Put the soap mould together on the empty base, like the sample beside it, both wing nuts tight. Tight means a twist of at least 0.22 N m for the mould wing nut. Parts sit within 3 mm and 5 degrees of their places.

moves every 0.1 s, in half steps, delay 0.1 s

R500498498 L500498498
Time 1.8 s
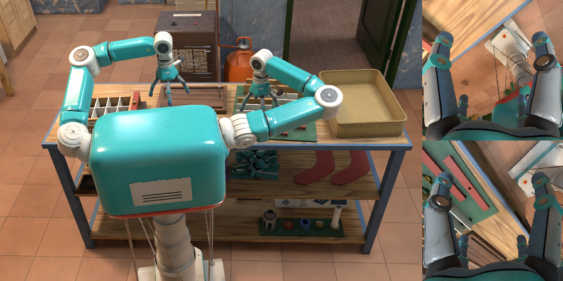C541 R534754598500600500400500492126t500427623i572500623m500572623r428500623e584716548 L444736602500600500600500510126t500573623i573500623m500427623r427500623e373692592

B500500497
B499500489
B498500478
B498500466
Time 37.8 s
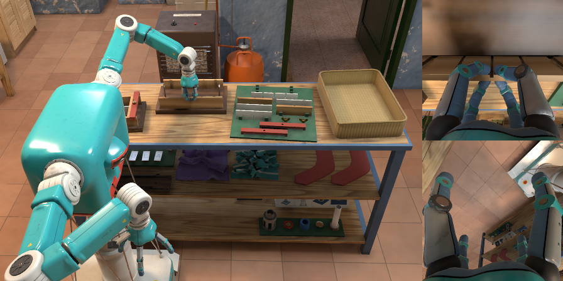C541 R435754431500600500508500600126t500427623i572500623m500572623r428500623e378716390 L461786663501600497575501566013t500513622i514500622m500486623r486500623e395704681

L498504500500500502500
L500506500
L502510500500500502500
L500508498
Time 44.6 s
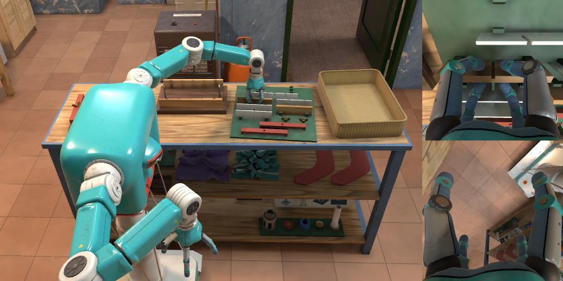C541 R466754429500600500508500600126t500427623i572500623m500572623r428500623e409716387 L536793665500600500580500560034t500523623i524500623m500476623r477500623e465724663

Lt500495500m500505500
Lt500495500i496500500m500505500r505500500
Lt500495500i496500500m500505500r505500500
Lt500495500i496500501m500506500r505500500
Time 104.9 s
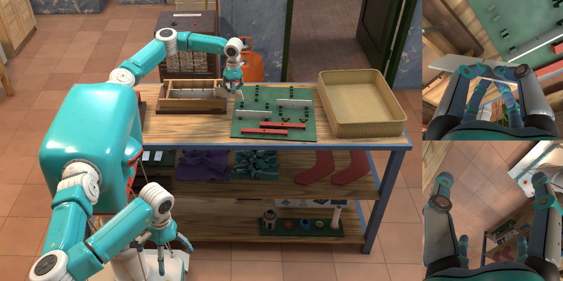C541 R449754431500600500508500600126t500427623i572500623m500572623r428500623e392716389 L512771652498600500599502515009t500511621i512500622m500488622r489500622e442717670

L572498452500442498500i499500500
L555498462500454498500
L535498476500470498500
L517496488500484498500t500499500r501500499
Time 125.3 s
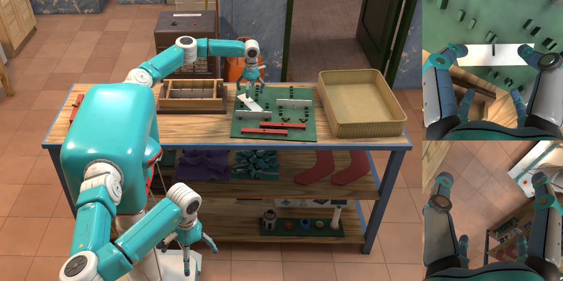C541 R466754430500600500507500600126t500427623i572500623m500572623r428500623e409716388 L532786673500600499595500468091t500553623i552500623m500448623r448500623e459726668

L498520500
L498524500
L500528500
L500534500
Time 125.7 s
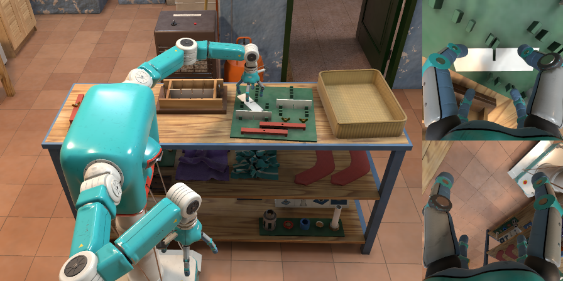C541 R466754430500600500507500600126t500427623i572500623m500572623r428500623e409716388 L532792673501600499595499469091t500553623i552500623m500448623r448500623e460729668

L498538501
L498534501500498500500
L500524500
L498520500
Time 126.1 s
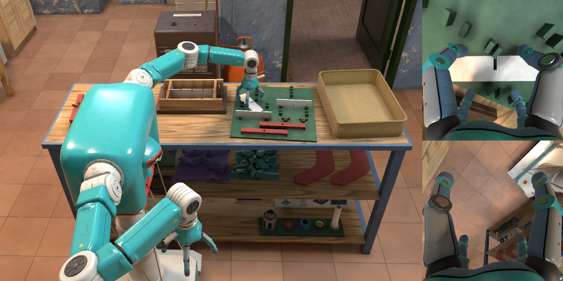C541 R466754430500600500507500600126t500427623i572500623m500572623r428500623e409716388 L532799673501600499595499470091t500553623i552500623m500448623r448500623e460732667

L498516500
L500508500
hold
Lm500499500
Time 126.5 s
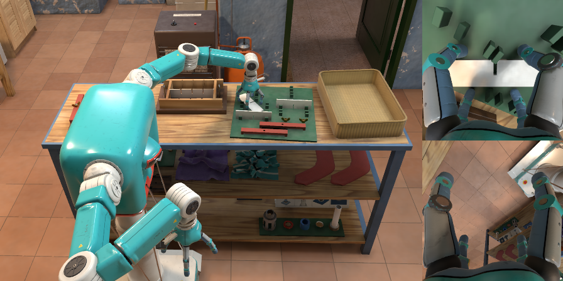C541 R466754430500600500507500600126t500427623i572500623m500572623r428500623e409716388 L532802673501600500595499470092t500553623i552500623m500448623r448500623e461733667

hold
hold
L498502500i501500500
L496500499
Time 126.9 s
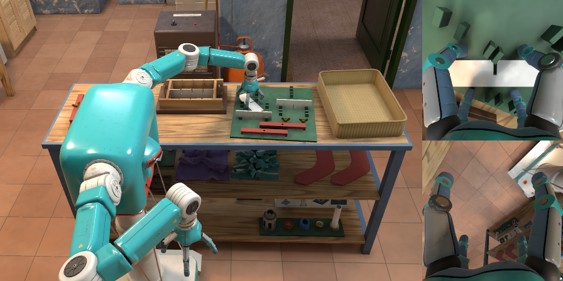C541 R466754430500600500507500600126t500427623i572500623m500572623r428500623e409716388 L532802673501600500595499470092t500553623i552500623m500448623r447500623e461733667

hold
L494504499r499500500
Lm500499500
L496504499
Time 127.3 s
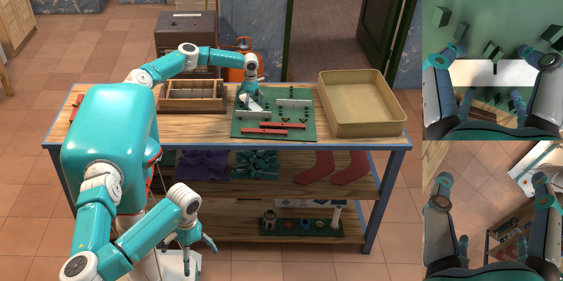C541 R466754430500600500507500600126t500427623i572500623m500572623r428500623e409716388 L531802673501600500595499470092t500553623i553500623m500448623r448500623e460733667

hold
Li500500501
Lt500496500i495500500m500504500r504500500
Lt500495500m500505500r505500500
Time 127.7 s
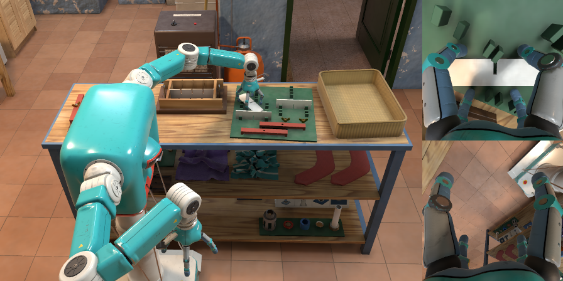C541 R466754430500600500507500600126t500427623i572500623m500572623r428500623e409716388 L531802673501600500595499470092t500553623i553500623m500448623r448500623e460733667

hold
Lt500497500i494500500m500506500r505500500
Li494500500r506500500
Lm500506500
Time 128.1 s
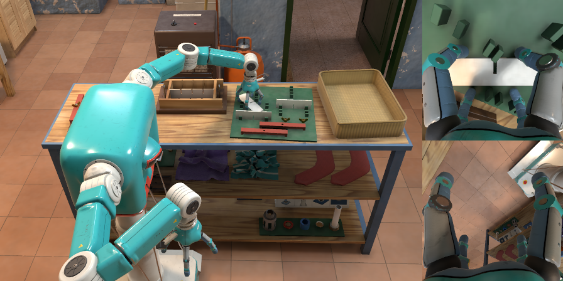C541 R466754430500600500507500600126t500427623i572500623m500572623r428500623e409716388 L531802673501600500595499470083t500548623i550500623m500451623r450500623e460733667

Lt500504500i494500500m500506500r506500500
Li494500501
Li494500501m500505501r506500501
Lm500505501
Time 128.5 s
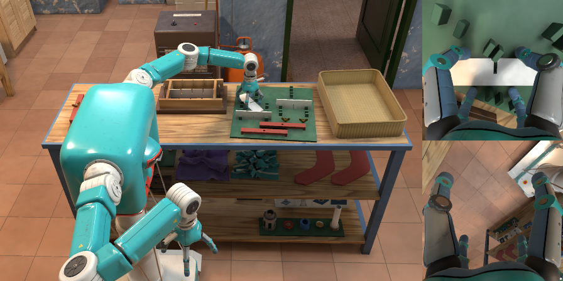C541 R466754430500600500507500600126t500427623i572500623m500572623r428500623e409716388 L531802673501600500595499470082t500550623i547500623m500454623r453500623e460733667

Lm500505500r505500500
Li495500500m500505500r505500500
Li495500500m500505500r505500500
Lm500505500r505500500
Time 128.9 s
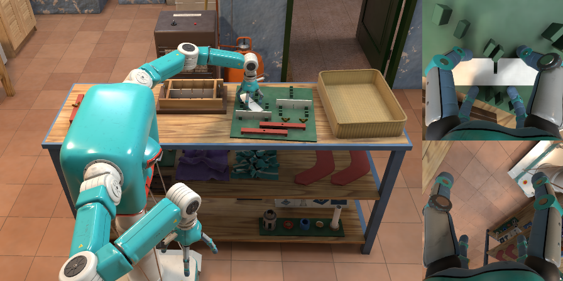C541 R466754430500600500507500600126t500427623i572500623m500572623r428500623e409716388 L531802673501600500595499470079t500551623i545500623m500458623r457500623e460733667

Li495500500m500505500r505500500
Li495500500m500505500r505500500
Lm500505500r505500500
Li495500500m500505500r505500500
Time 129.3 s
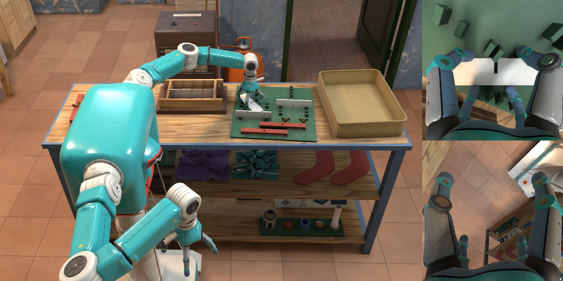C541 R466754430500600500507500600126t500427623i572500623m500572623r428500623e409716388 L531802673501600500595499470077t500551623i543500623m500461623r460500623e460733667

Lm500505500r505500500
Li495500500m500501500r505500500
Li499500500m500499500r505500500
Lm500499500r505500500
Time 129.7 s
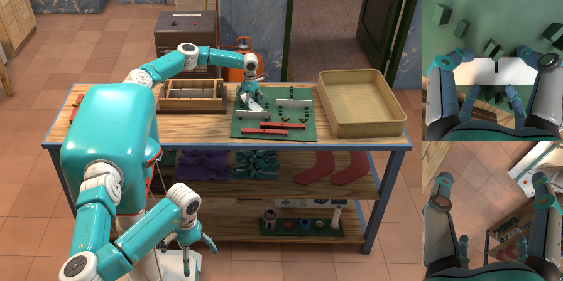C541 R466754430500600500507500600126t500427623i572500623m500572623r428500623e409716388 L531802673501600500595499470076t500551623i542500623m500462623r463500623e460733667

Lt500497501i498500500m500502500r502500500
Lt500493500i492500499m500508499r507500499
Lt500487499i484500497m500516496r514500496
Lt500484498i477500495m500522494r522500494
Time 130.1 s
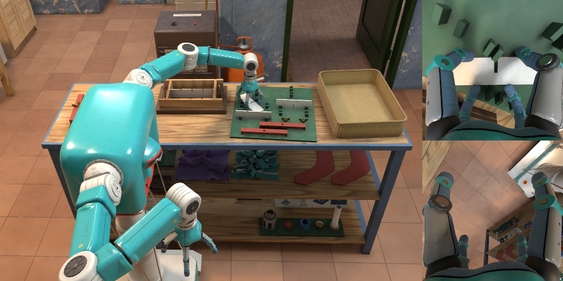C541 R466754430500600500507500600126t500427623i572500623m500572623r428500623e409716388 L531802673501600500595499470070t500547623i542500623m500463623r465500623e460733667

Lt500486498i477500495m500522494r521500494
hold
hold
Lr520500493
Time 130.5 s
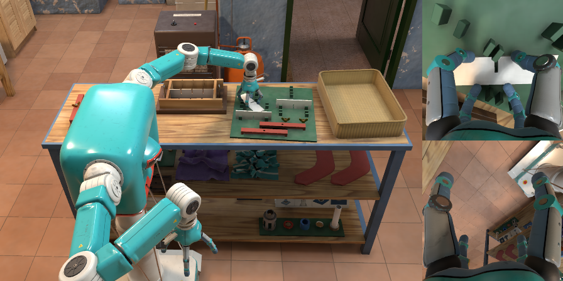C541 R466754430500600500507500600126t500427623i572500623m500572623r428500623e409716388 L531802673501600500595499470064t500542623i541500623m500465623r467500623e460733667

hold
hold
L500502500
L498498500
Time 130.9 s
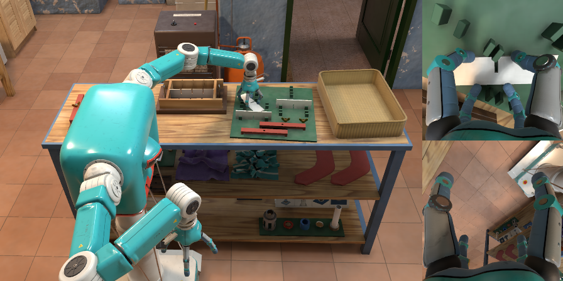C541 R466754430500600500507500600126t500427623i572500623m500572623r428500623e409716388 L531802673501600500595499470064t500542623i541500623m500465623r467500623e460733667

L498496500
L498494500
L496492499
L496490499
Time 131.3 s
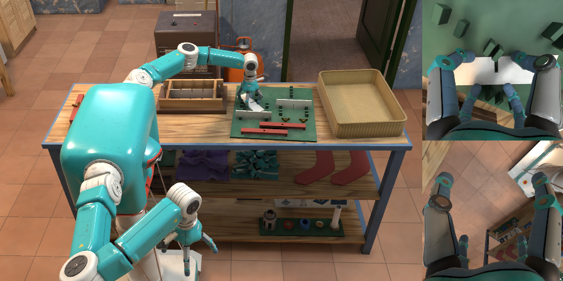C541 R466754430500600500507500600126t500427623i572500623m500572623r428500623e409716388 L531801673500600500595499470064t500542623i541500623m500465623r467500623e460733667

L498488500
L500486498
L500482498
L498480500
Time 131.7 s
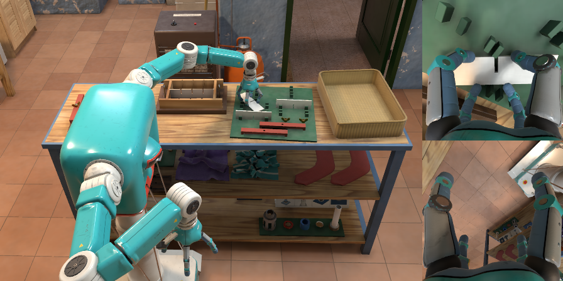C541 R466754430500600500507500600126t500427623i572500623m500572623r428500623e409716388 L531800673501600499595499470064t500542623i541500623m500465623r467500623e459732668

L498480501
L498482501
L500486500
hold
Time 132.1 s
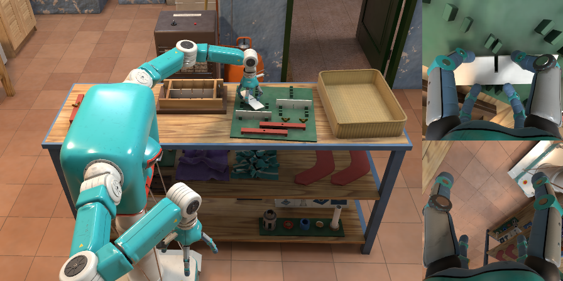C541 R466754430500600500507500600126t500427623i572500623m500572623r428500623e409716388 L531796673501600499595499470064t500542623i541500623m500465623r467500623e459730668

hold
hold
L498480500
L498462500
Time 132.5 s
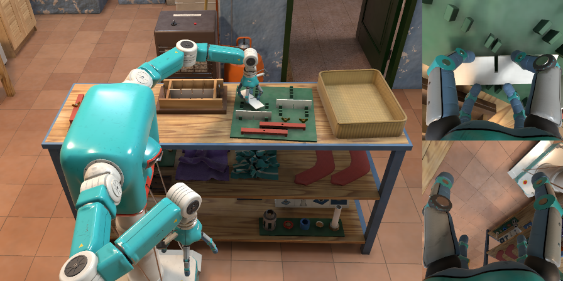C541 R466754430500600500507500600126t500427623i572500623m500572623r428500623e409716388 L531795673501600499595499470064t500542623i541500623m500465623r467500623e459730668

L498450500
L498446500
L500442500
L499440498
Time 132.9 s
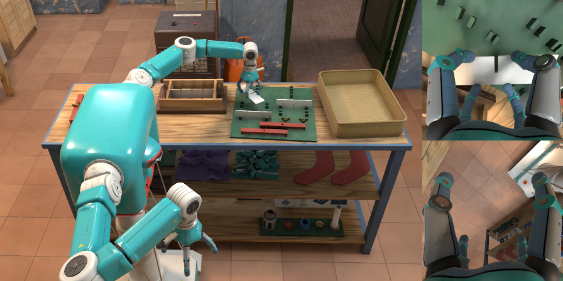C541 R466754430500600500507500600126t500427623i572500623m500572623r428500623e409716388 L531785673501600499595499470064t500542623i541500623m500465623r467500623e458724669

L498440493500504500500
L494440484500506500500
L490444467500510500500
L484450449502516500500
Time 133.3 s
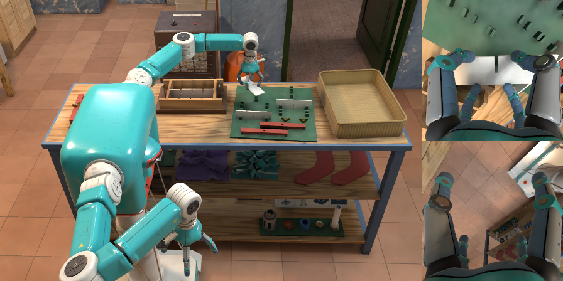C541 R466754430500600500507500600126t500427623i572500623m500572623r428500623e409716388 L530772670501600499594499467064t500542623i541500623m500465623r467500623e456719670

L481460436500520500500e486472505
L479468427500522502500e491476502
L476472422500524502500e491484502
L476474422500524500500e496490501
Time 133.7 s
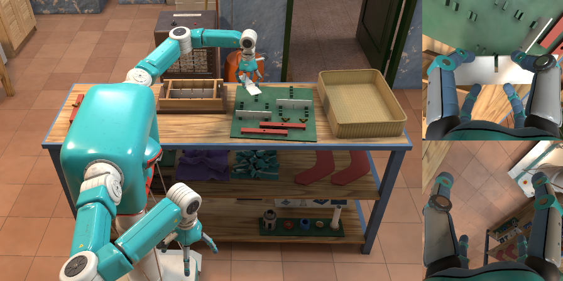C541 R466754430500600500507500600126t500427623i572500623m500572623r428500623e409716388 L526765658500600500589500455064t500542623i541500623m500465623r467500623e454715671

L478472423500524500500e500494498
L478470423500524500500
L478472423500524500500
L478474423500522500500
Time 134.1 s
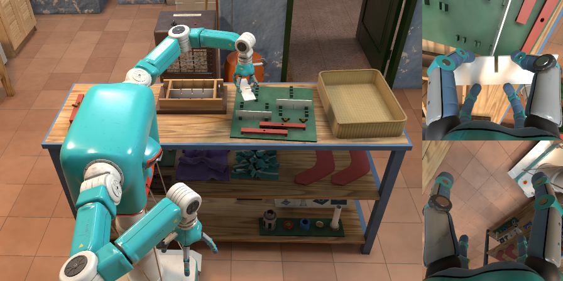C541 R466754430500600500507500600126t500427623i572500623m500572623r428500623e409716388 L521759639500600501578500437064t500542623i541500623m500465623r467500623e455713670

L476472422498522501500
L477474426498524501500
L484478440500518500500
L488484458500512500500
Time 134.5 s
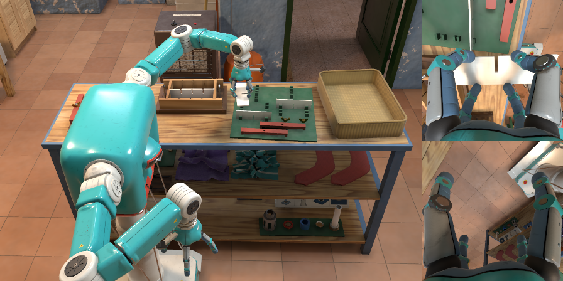C541 R466754430500600500507500600126t500427623i572500623m500572623r428500623e409716388 L516754622500600500566500425064t500542623i541500623m500465623r467500623e460712667

L493490480
L497496495500502500500
L498498500
hold
hold
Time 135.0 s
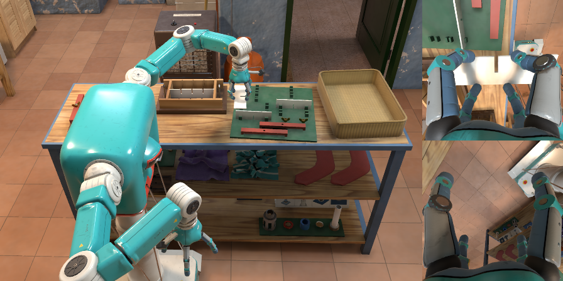C541 R466754430500600500507500600126t500427623i572500623m500572623r428500623e409716388 L514752618500600500563500422064t500542623i541500623m500465623r467500623e461711666

R502498500500500498500
R510500502501500494500
R523504508504500491500
R536506511506500485500
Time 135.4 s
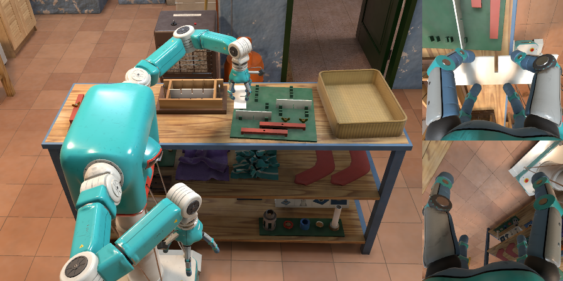C541 R468754430502600501507499600126t500427623i572500623m500572623r428500623e410716388 L514752618500600500563500422064t500542623i541500623m500465623r467500623e461711666

R550508516507500479500
R561508521510500476500
R573506530511498470500
R585504539512496466500
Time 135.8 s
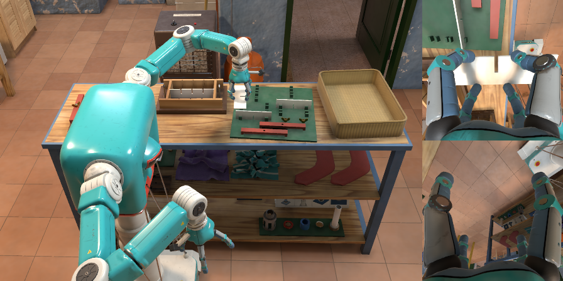C541 R483757435521597508506491599126t500427623i572500623m500572623r428500623e417725388 L514752618500600500563500423064t500542623i541500623m500465623r467500623e461711666

R594498552513494462500
R601492566514492458500
R605482583515490454500e571548528
R605470602516486452500e581542538
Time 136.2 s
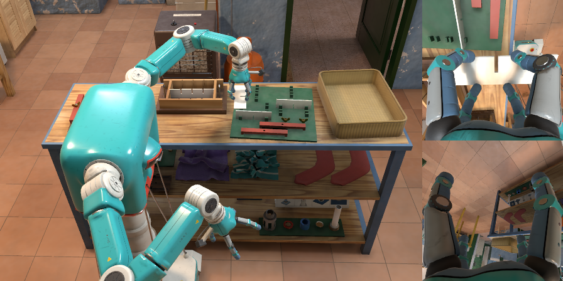C541 R503756447544588518497482598126t500427623i572500623m500572623r428500623e427734391 L515752618500600500563500423064t500542623i541500623m500465623r467500623e461711666

R602456624515482448500e591538551
R592442644515478446500e596532563
R577426665514472442500e599522576
R556414685513466439500e598512586
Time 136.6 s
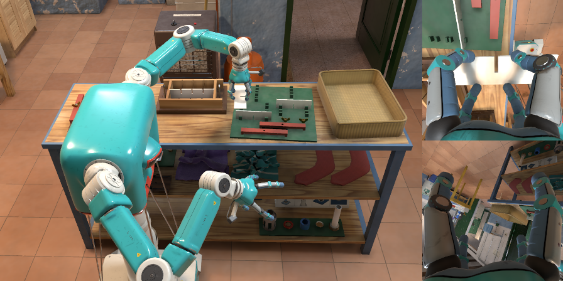C541 R525746476570563534474477594126t500427623i572500623m500572623r428500623e447742401 L515752618500600500563500423064t500542623i541500623m500465623r467500623e461711666

R535406696508462434500e593502593
R520408680500460426500e575504590
R513420647489462417500
R515442609477468410500
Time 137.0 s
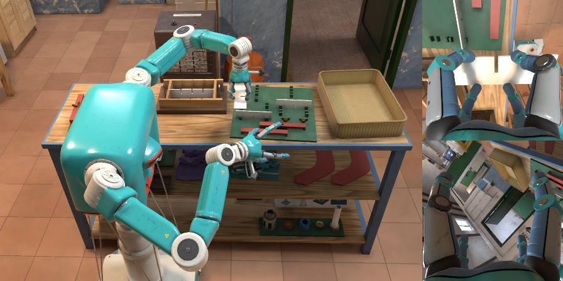C541 R534725519578518559439505579126t500427623i572500623m500572623r428500623e469744425 L515752618500600500563500423064t500542623i541500623m500465623r467500623e461711666

R513460581468474404500e518526545
R506480569462480404500e509534539
R492498566456484403500e506534536
R480512565453484404500e504532534
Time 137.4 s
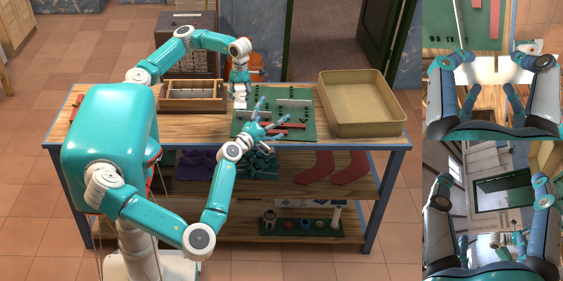C541 R536719537567485573453568557126t500427623i572500623m500572623r428500623e472749434 L515752618500600500563500423064t500542623i541500623m500465623r467500623e461711666

R470526565454484409500
R462540565456484411500
R456552563457482415500
R453562558457482422500
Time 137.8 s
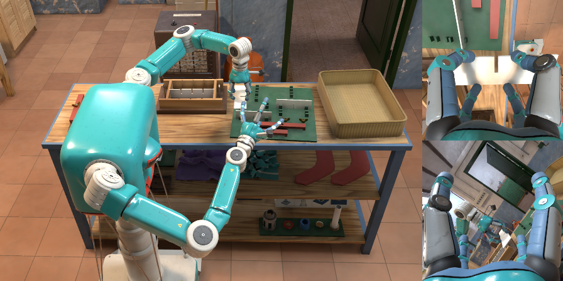C541 R529726550546476586498596527126t500427623i572500623m500572623r428500623e473754439 L515752618500600500563500423064t500542623i541500623m500465623r467500623e461711666

R452566552462482429500
R454568544466482436500
R460566536470482445500
R464562528473484452500
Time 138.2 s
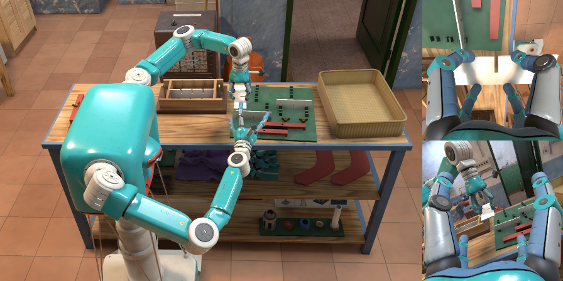C541 R519742561522485596545589503126t500427623i572500623m500572623r428500623e473759446 L515752618500600500563500423064t500542623i541500623m500465623r467500623e461711666

R468554523477484461500
R475542517482488471500
R483530510489490479500
R488518505493494486500
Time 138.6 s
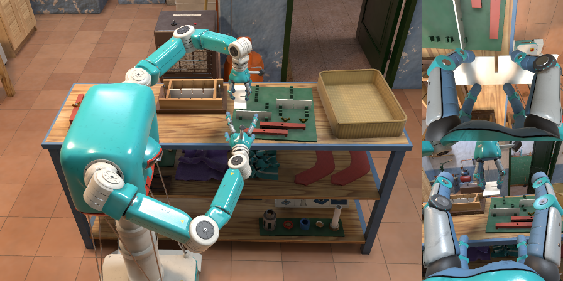C541 R513754566509497600567574496126t500427623i572500623m500572623r428500623e473760449 L515752618500600500563500423064t500542623i541500623m500465623r467500623e461711666

hold
hold
R498496500
hold
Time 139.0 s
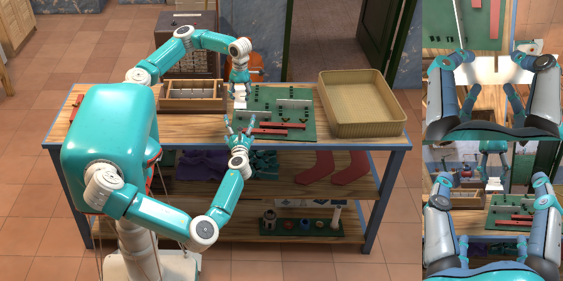C541 R512755566507499600570571496126t500427623i572500623m500572623r428500623e473761449 L515752618500600500563500423064t500542623i541500623m500465623r467500623e461711666

hold
R496494499
hold
hold
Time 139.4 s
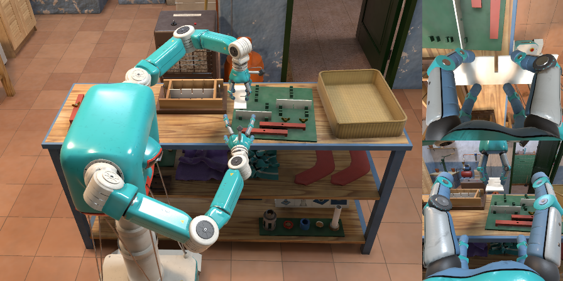C541 R512755566507499600570571496126t500427623i572500623m500572623r428500623e473761449 L515752618500600500563500423064t500542623i541500623m500465623r467500623e461711666

R499496512t500502500i499500500m500499500r501500500
R499496522t500510500i490500500m500490500r510500500
R499498529t500512500i488500500m500488500r512500500
R500498527t500511500i489500500m500489500r511500500
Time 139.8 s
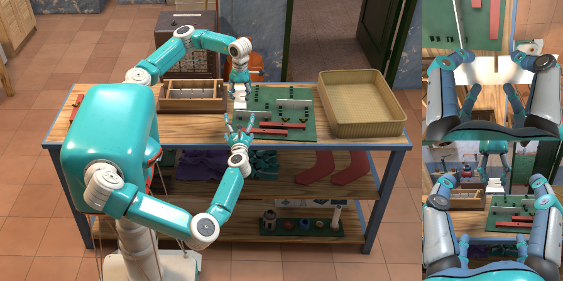C541 R512755569507499600570571496119t500434624i567500624m500567624r433500624e473761451 L515752618500600500563500423064t500542623i541500623m500465623r467500623e461711666

R500498527498500500500t500507499i490500499m500490499r510500499
R500498527t500506500i489500500m500489500r511500500
R500496527t500505500i489500500m500489500r511500500
R500498527t500506500i488500500m500488500r512500500
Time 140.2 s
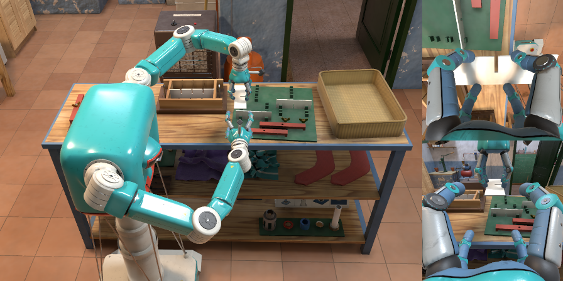C541 R512755575507500600571571495096t500444623i553500623m500553623r447500623e475760457 L515752618500600500563500423064t500542623i541500623m500465623r467500623e461711666

R500498525t500507500i489500500m500489500r511500500
R500498527t500508500i489500500m500489500r511500500
R500496525500500500500t500508500i488500500m500488500r512500500
R498496526t500508500i488500500m500488500r512500500
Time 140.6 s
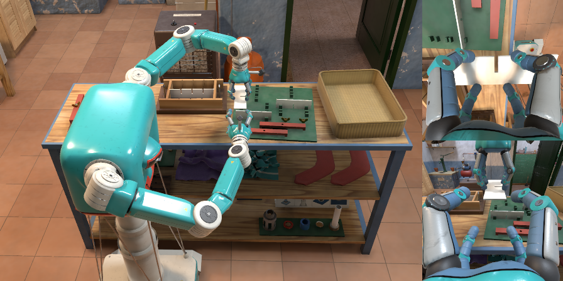C541 R513755581507500600570571495072t500454623i539500623m500539623r461500623e475759464 L515752618500600500563500423064t500542623i541500623m500465623r467500623e461711666

R500498525t500509500i494500500m500494500r506500500
R500498525t500512500i494500500m500494500r506500500
R501496515t500512500
R499496506t500506499i488500497m500488497r512500497
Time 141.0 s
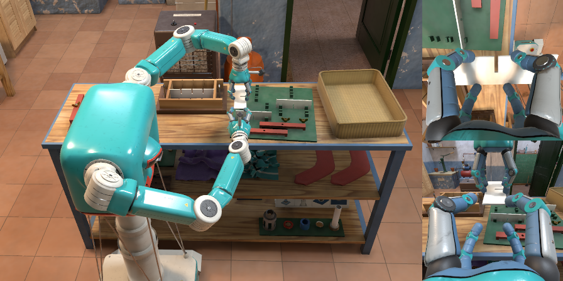C541 R513755586507500600570571495051t500466623i531500624m500531624r469500624e475759469 L515752618500600500563500423064t500542623i541500623m500465623r467500623e461711666

Rt500503500i498500500m500499500r502500500
Rt500502500i501500500m500501500r499500500
R498498501t500504500i498500501m500498501r502500501
R501498515t500505500i497500500r503500500
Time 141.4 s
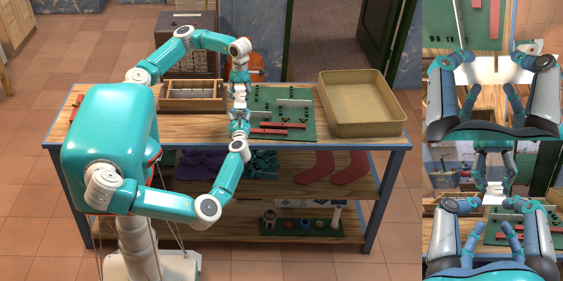C541 R513755586507500600570571495044t500470623i528500623m500528623r472500623e475759469 L515752618500600500563500423064t500542623i541500623m500465623r467500623e461711666

R503500530498502500500t500505500m500496500
R504500536t500502499i497500499m500497499r503500499
R504502536500502500500t500508498i488500496m500489496r512500496
R503502530500502500500t500502499i497500499m500496499r503500499
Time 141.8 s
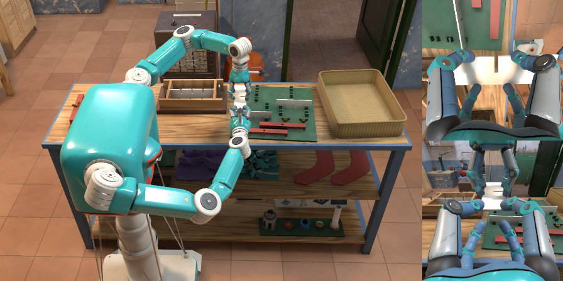C541 R514756592508501600571571494035t500475623i523500623m500523623r477500623e475758474 L515752618500600500563500423064t500542623i541500623m500465623r467500623e461711666

R502500525t500506498i493500497m500492497r507500497
R503498521t500498501i506500502m500506502r494500502
R503498521m500506502
R501498513
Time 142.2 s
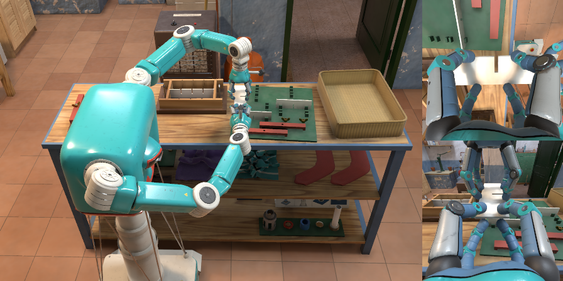C541 R515756598508501600571571493027t500479622i520500621m500519622r480500621e474758481 L515752618500600500563500423064t500542623i541500623m500465623r467500623e461711666

R499498504
hold
hold
Rt500503500i497500500m500496500r503500500
Rt500504500i496500500m500495500r504500500
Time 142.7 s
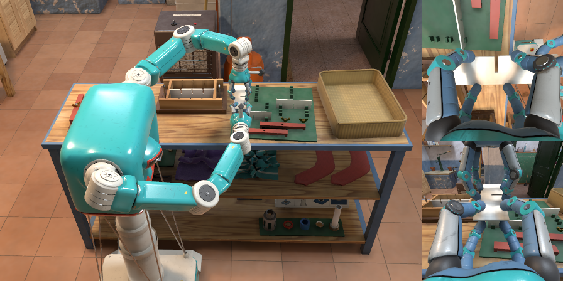C541 R515757599508501600571571493033t500477623i524500623m500524623r476500623e474758483 L515752618500600500563500423064t500542623i541500623m500465623r467500623e461711666

Ri496500500r504500500
Rt500504500i496500500m500495500r504500500
Rt500504500i496500500m500495500r504500500
Rt500504500i496500500m500495500r504500500
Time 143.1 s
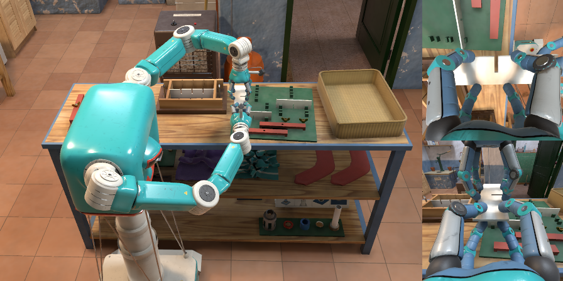C541 R515757599508501600571571493024t500481623i520500623m500519623r480500623e474758483 L515752618500600500563500423064t500542623i541500623m500465623r467500623e461711666

Rt500504500i495500500m500495500r505500500
Rt500504500i495500500m500495500r505500500
Rt500504500i495500500m500495500r505500500
Rt500504500i495500500m500495500r505500500
